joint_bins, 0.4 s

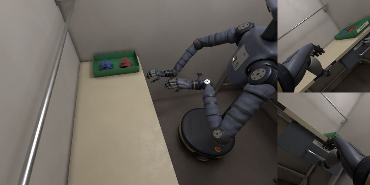R joints 52 26 -107 64 -77 -50 155, 650 -79 730, 73 35 -58, 52 25 82, 52, tips 15 13 124, 21 80 125, 4 80 125, -12 81 122, -28 83 110. L joints 27 43 -67 136 -31 -85 77, 472 135 902, 62 4 -79, -79 -5 -62, 73, tips 15 -2 124, 21 -91 125, 5 -91 125, -13 -91 122, -28 -92 108. Torso joints 665. Base. Camera 521 836 1636, 16 -63 -76, -97 -25 0

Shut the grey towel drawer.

129 164 133 191 144 127 89 139 128 128 128 128 128 128 128 128 128 128 128 128 128 128 128 128 128 128 128 128 128 128 195 128 128 128 128 128 128 128 128 128 128 128 128 128 128 128 128 128 128 128
